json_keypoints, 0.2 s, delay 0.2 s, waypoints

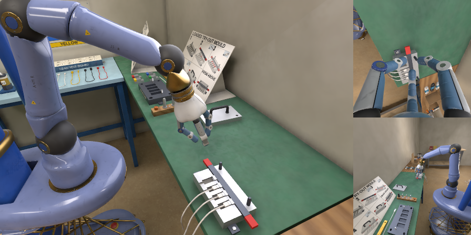R 501 -72 132, 33 -4 -94, 87 -38 32, 28, tips 0 -22 147, 19 11 147, -19 11 147. Base. Camera 386 -556 532, 7 83 -55, 99 -11 -4
{"arm": {"points": [461.4, -67.1, 245.0, 480.6, -62.5, 124.2, 521.9, -80.6, 139.5], "thumb": [0.0, -21.7, 146.9], "index": [19.1, 10.8, 146.6], "middle": [-18.8, 11.2, 146.5]}, "base": [0.0, 0.0, 0.000]}

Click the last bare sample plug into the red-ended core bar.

{"arm": {"points": [439.1, -8.1, 252.2, 467.7, -9.0, 133.2, 511.1, -2.9, 153.4], "thumb": [0.0, -21.1, 147.1], "index": [18.8, 10.7, 146.5], "middle": [-18.4, 10.5, 146.5]}, "base": [0.2, 0.4, 0.000]}
